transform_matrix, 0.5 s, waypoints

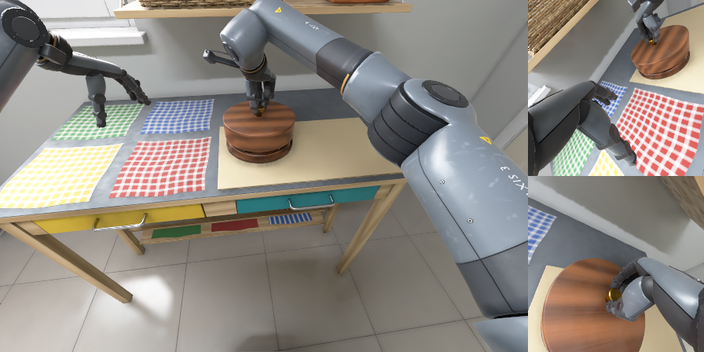R 723 16 917, -1 0 -100, 93 -38 0, 22, tips 17 29 123, 25 67 125, 6 67 124, -14 43 56. L 602 331 972, 0 0 -100, -91 42 0, 96, tips 17 13 122, 29 -106 123, 6 -107 125, -18 -107 121. Base. Head 0 45. Camera 132 0 1220, 71 0 -71, 0 -100 0
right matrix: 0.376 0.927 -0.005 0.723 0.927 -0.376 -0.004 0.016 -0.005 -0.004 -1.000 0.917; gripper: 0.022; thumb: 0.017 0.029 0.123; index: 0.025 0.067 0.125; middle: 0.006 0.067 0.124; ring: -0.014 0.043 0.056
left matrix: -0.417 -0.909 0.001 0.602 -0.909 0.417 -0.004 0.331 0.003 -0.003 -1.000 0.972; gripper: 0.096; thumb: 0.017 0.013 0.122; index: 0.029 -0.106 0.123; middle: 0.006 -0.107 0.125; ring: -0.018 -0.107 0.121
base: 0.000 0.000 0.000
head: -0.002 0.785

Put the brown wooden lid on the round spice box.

right matrix: 0.375 0.927 -0.010 0.723 0.927 -0.375 -0.002 0.016 -0.005 -0.008 -1.000 0.907; gripper: 0.008; thumb: 0.020 0.054 0.114; index: 0.024 0.054 0.121; middle: 0.006 0.056 0.120; ring: -0.013 0.042 0.057
left matrix: -0.417 -0.909 0.002 0.601 -0.909 0.417 -0.004 0.331 0.003 -0.003 -1.000 0.972
head: 0.000 0.785
